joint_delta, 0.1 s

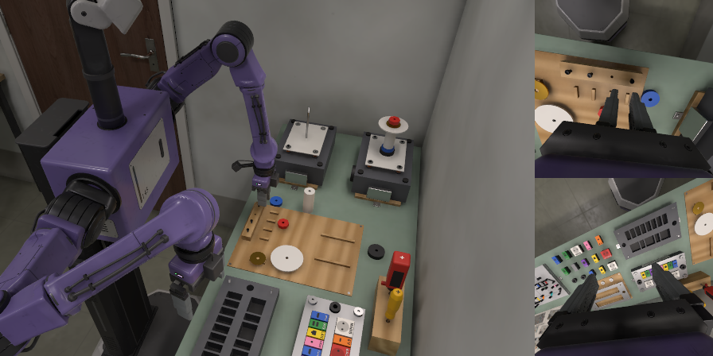R joints 159 79 48 123 64 134 -170, 371 -331 373, 0 0 -100, 29 96 0, 94. L joints 138 -3 0 129 15 -10 -14, 370 239 71, 0 0 -100, 11 99 0, 22. Torso joints 780. Base. Camera 585 -782 1092, -15 73 -66, 98 21 1

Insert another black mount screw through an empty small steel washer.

R493497498492502491498500 L497493501492504491506500 B489500524
